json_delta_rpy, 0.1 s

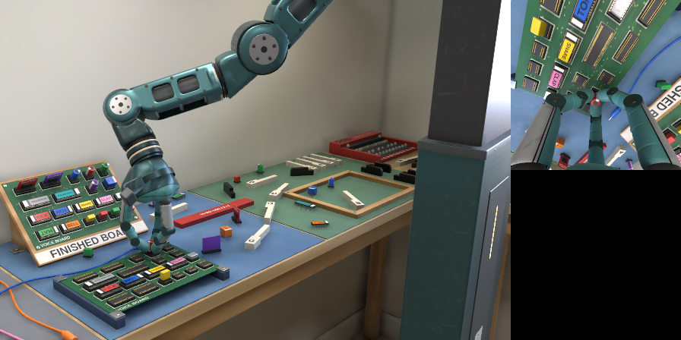R 320 348 39, 2 0 -100, 99 -11 2, 7, tips 0 -12 151, 10 6 151, -11 6 151. Base. Camera -404 1022 469, 57 -77 -28, -80 -60 2

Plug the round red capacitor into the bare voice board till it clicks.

{"arm": {"position": {"x": 0.9, "y": 1.2, "z": 6.9}, "grip": 0.07}}
